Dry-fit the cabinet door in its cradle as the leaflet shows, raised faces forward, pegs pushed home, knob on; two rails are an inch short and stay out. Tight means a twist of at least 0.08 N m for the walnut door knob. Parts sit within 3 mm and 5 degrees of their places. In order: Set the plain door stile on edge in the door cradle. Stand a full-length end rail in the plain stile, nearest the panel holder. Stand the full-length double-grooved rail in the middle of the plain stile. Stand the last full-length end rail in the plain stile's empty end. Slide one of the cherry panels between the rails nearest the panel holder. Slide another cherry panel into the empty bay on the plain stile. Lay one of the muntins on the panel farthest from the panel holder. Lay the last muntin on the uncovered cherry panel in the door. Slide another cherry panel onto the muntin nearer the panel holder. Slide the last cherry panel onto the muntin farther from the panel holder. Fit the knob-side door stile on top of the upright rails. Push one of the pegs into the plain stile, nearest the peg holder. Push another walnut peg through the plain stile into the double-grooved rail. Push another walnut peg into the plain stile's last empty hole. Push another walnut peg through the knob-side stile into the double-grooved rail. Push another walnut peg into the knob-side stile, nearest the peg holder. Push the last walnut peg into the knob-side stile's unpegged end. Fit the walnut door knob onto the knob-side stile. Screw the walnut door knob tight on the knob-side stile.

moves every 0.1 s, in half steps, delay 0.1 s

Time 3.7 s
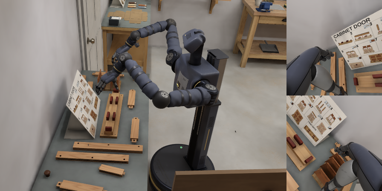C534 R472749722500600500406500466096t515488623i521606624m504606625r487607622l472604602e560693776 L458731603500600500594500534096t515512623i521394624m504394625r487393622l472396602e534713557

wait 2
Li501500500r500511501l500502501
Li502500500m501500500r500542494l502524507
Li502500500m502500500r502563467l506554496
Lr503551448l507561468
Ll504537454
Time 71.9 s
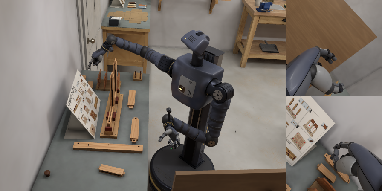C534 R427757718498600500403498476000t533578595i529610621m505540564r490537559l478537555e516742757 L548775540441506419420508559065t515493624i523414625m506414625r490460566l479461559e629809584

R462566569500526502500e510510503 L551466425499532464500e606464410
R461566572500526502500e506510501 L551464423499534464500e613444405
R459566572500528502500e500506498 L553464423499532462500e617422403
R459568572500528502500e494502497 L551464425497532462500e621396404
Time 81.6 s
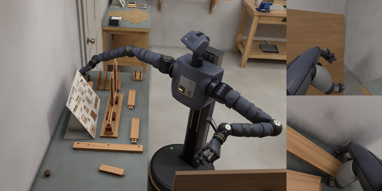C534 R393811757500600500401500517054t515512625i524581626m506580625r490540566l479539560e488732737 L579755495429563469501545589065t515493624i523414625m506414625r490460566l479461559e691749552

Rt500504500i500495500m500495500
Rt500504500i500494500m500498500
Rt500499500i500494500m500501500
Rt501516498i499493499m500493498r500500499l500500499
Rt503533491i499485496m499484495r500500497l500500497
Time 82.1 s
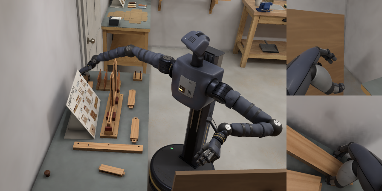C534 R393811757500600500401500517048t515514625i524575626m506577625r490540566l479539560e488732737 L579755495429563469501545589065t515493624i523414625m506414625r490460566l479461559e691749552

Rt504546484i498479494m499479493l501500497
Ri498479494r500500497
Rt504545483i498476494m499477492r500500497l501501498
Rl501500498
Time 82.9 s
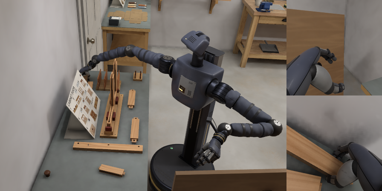C534 R393811757500600500401500517043t515518625i524575625m506575625r490540559l479540554e489732738 L579755495429563469501545589065t515493624i523414625m506414625r490460566l479461559e691749552

R508448497498500500500
R524428495492502501500e555500555
R541418491488506503500t505544483r500501499l500501499e572502561 Le500496500
R551412488487510506500
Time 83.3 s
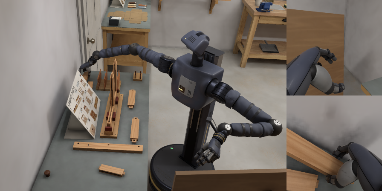C534 R398797755499600495402500519043t515517625i524575626m506575625r490541557l478541552e500732749 L579755495429563469501545589065t515493624i523414625m506414625r490460566l479461559e691749552

R555408485487512506500
R552406481487516508500r499501499l500501499
R550406478487520512500
R543406470488522516500
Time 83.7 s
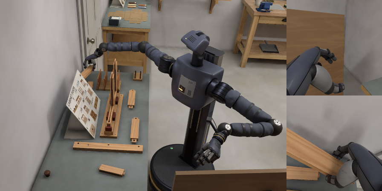C534 R409777752491599487405495531043t515517625i524575626m506575625r490542556l478542551e517732759 L579755495429563469501545589065t515493624i523414625m506414625r490460566l479461559e691749552

R535408461488524518500
R526418454490520517500e534504512
R520434453492512515500e517506506
R513452458493506511500e508502503
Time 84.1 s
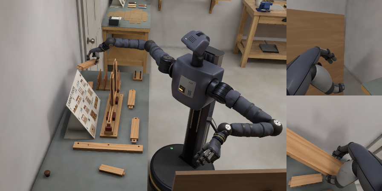C534 R415759743475595483412485546043t515517625i524575626m506575625r490542556l478542551e525732762 L579755495429563469501545589065t515493624i523414625m506414625r490460566l479461559e691749552

R509468463495502507500e500500500
R506474455495498507500e500502500
R505474447495498511500e498506498
R504480449497498510500
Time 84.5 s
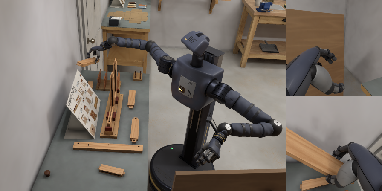C534 R416752733469593480414481547043t515517625i524574626m506575625r490542556l478542551e525733762 L579755495429563469501545589065t515493624i523414625m506414625r490460566l479461559e691749552

R501486460497496508500
R501494478
Rt506545483i497476493r500501500
hold
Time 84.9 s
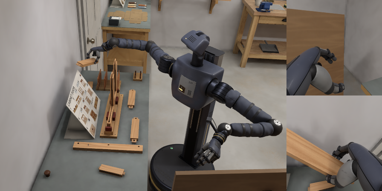C534 R417750727465591478414478546043t515517625i524574626m506575625r490542556l478542551e525733762 L579755495429563469501545589065t515493624i523414625m506414625r490460566l479461559e691749552

R500498500
hold
B500500492
B500500477
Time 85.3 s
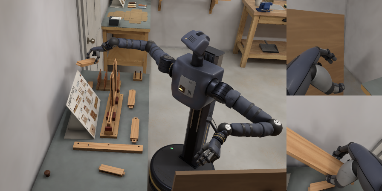C534 R417750728465591479414478546043t515517625i524575626m506575625r490543556l478542551e525733762 L578755495429563470502545589065t515493624i523414625m506414625r490460566l479461559e690749551

R502500504 L498500500 B500500459
B500500446
R502500504 L498498502 B500500437
B500500434
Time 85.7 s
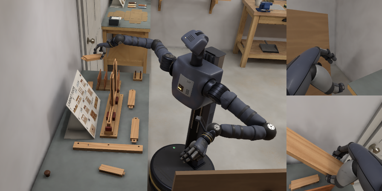C534 R431750757463591484422478559043t515517625i524575626m506575625r490543556l478542551e543733773 L553755500425563481516545588065t515493624i523414625m506414625r490460566l479461559e673749539

L500500500 B500500434
B500500439
R500498500 B500500449
B500500462
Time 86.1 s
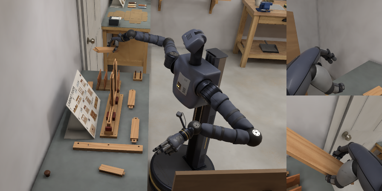C534 R453750787460591491434478572043t515517625i524575626m506575625r490543556l478542551e566733782 L525755512423563495532545584065t515493624i523414625m506414625r490460566l479461559e650748527

R500498498 L502500498 B500500478
R499498496 B497500493
R497498494 L504500498 B486500500
B471500501
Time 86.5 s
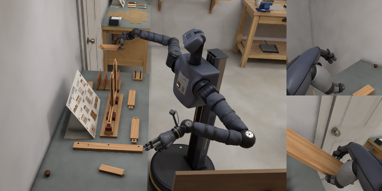C534 R459751792460592493437479575043t515517625i524575626m506575625r490543556l478542551e573733784 L521756516423564499535544582065t515493624i523414625m506414625r490460566l479461559e648749527

L510496503 B460500501
B457500501
B465500500
B480500500
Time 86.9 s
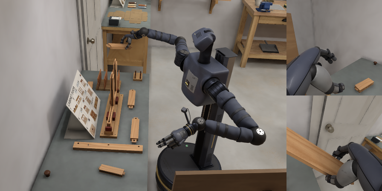C534 R477750800459591493437478575043t515517625i524575626m506575625r490543556l478542551e589733790 L540755523422563498535545582065t515493624i523414625m506414625r490460566l479461559e664749533

B494500505
B501500517
B501500534
R502496498 L506498497 B500500549
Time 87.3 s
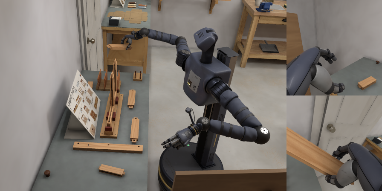C534 R469751792461591491433479571043t515517625i524575626m506575625r490543556l478542551e584733789 L546756519423564494531545584065t515493624i523414625m506414625r490460566l479461559e672749536

R504494498 B500500560
R499496496 B500500565
B500500566
B500500563
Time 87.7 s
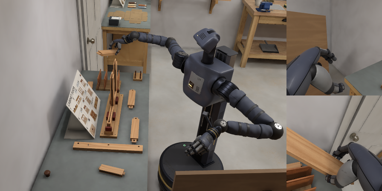C534 R447750760463591483421478557043t515517625i524575626m506575625r490543556l478542551e560733779 L576755507425563480514545588065t515493624i523414625m506414625r490460566l479461559e695749548

B500500555
B500500543
R502500504 B500500527
L498500500 B500500511
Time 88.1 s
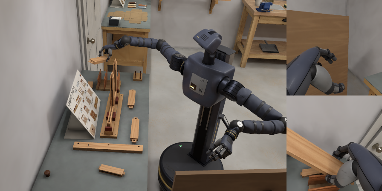C534 R436750735466591479414478546043t515517625i524575626m506575625r490543556l478542551e544733770 L598755502429563470502545589065t515493624i523414625m506414625r490460566l479461559e710749559

R501500506 L496500502
hold
hold
hold
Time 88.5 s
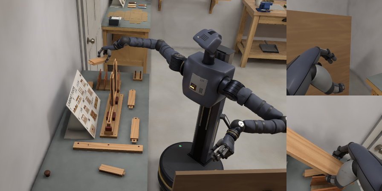C534 R436750736466591478414478546043t515517625i524575626m506575625r490543556l478542551e544733769 L598755502429563470502545589065t515493624i523414625m506414625r490460566l479461559e710749559

R495480476501492506500
R490462455501482510500
R486448435500474514500
R484440423500470516500
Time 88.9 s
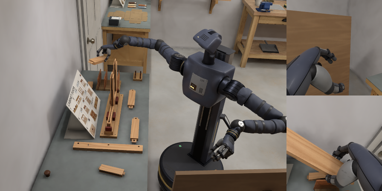C534 R434743727462589475411472535043t515517625i524575626m506575625r490543556l478542551e542732768 L598755502429563470502545589065t515493624i523414625m506414625r490460566l479461559e710749559

R484436417500468518500
R482434418500468518500
R480432418500468518500
R482434418501468520500
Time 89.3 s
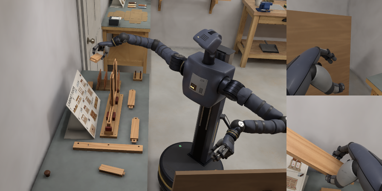C534 R430729708458584466409460512043t515517625i524575626m506575625r490543556l478542551e533731765 L598755502429563470502545589065t515493624i523414625m506414625r490460566l479461559e710749559

R484436417501468520500
R485436417498468518500
R491438412498468518500
R497440412496468519500
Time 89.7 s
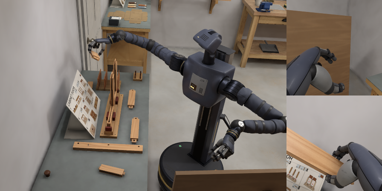C534 R427715689456578455416447490043t515517625i524575626m506575625r490543556l478542551e523729759 L598755502429563470502545589065t515493624i523414625m506414625r490460566l479461559e710749559

R503444411492468519500
R509448408490470519500
R515452407490470519500
R520456407488470518500
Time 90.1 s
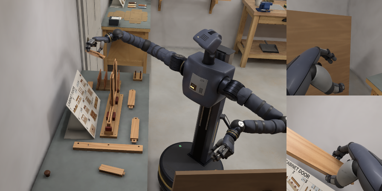C534 R429703668458569441428435475043t515517625i524575626m506575625r490543556l478542551e514727752 L598755502429563470502545589065t515493624i523414625m506414625r490460566l479461559e710749559

R523458408486470516500
R525458408486470516500
R527458408484472518500
R531460407482472516500
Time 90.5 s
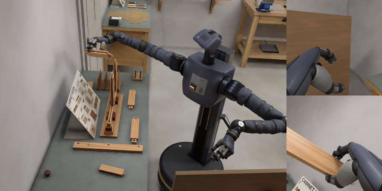C534 R434693647465557426444424468043t515517625i524575626m506575625r490543556l478542551e507725745 L598755502429563470502545589065t515493624i523414625m506414625r490460566l479461559e710749559

R533462409480472515500e473488461
R537462411476474515500
R544460414471476514500
R550466415469478512500
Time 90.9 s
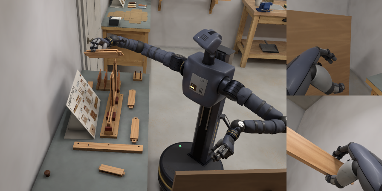C534 R443684626477539411460413472043t515517625i524574626m506575625r490543556l478542551e501723736 L598755502429563470502545589065t515493624i523414625m506414625r490460566l479461559e710749559

R552466417465480510500
R552468419461480509500
R550472421454486506500
R545476428448492501500e473600395
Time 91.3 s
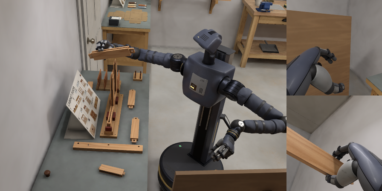C534 R455676608488510401468405494043t515517625i524574625m506575625r490543556l478542551e493735720 L598755502429563470502545589065t515493624i523414625m506414625r490460566l479461559e710749559

R538476447449498498500e484598393
R526486464455504494500e496580408
R519490477461508491500e504564423
R514498482465510490500
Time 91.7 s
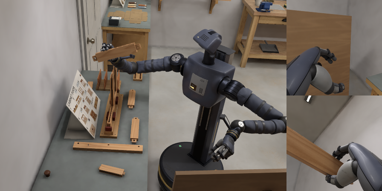C534 R461672599485477404465410527043t515517625i524574625m506575625r490543556l478542551e492753700 L598756502429563470502545589065t515493624i523414625m506414625r490460566l479461559e710749559

R510512485462514487500
R506528485457520481500
R501548490457526475500
R493564495460530473500 L502500500
